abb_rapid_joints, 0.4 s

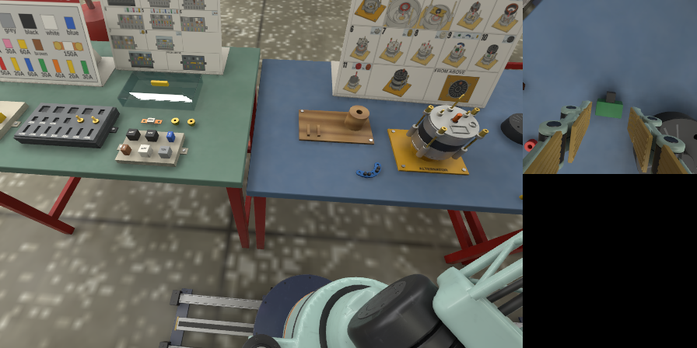R joints 53 46 84 0 50 -1, 565 -707 868, 0 0 -100, 79 61 0, 53. Torso joints 28. Base. Camera 49 214 1443, 53 3 -85, 7 -100 0
MoveAbsJ [52.8,45.9,84.4,-0.2,49.6,-0.6], vmax, fine, tool0;
g_MoveTo 52.5;
Set_torso [28.2];
Set_base [0.0,0.0,0.0];

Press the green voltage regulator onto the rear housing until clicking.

MoveAbsJ [52.9,47.0,85.4,-0.2,47.4,-0.5], vmax, fine, tool0;
Set_base [0.0,-0.1,0.0];
